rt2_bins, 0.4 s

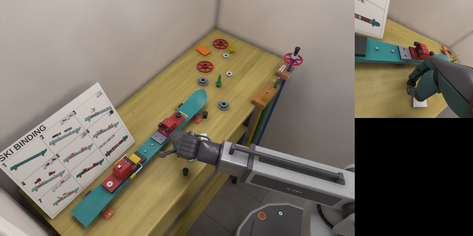R 661 -42 44, 1 0 -100, 50 -86 1, 17, tips 15 29 122, 24 61 122, 7 62 123, -8 28 65, -17 31 56. Base. Camera 456 515 1019, 21 -58 -79, -94 -35 0

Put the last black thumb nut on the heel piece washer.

0 148 155 162 123 110 179 251 129 129 127 128 128 128 128 127 127 128 128 128 128 128 128 128 128 128
